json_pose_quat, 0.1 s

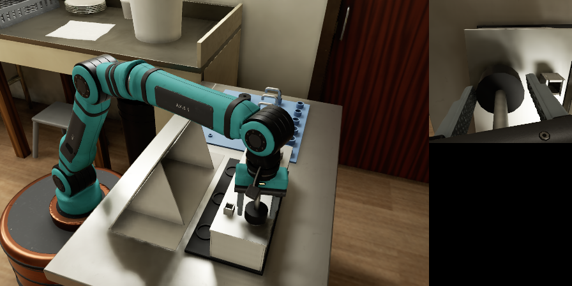R 847 -296 139, 0 0 -100, -98 -20 0, 64. Base. Camera 913 -887 748, -23 78 -58, 95 31 3
{"arm": {"position": [0.847, -0.296, 0.139], "rotation": [0.000, -0.776, 0.631, -0.002], "gripper": 0.064}, "base": [0.000, 0.000, 0.000]}

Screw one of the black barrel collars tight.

{"arm": {"position": [0.847, -0.296, 0.138], "rotation": [0.000, -0.835, 0.550, -0.001], "gripper": 0.024}}
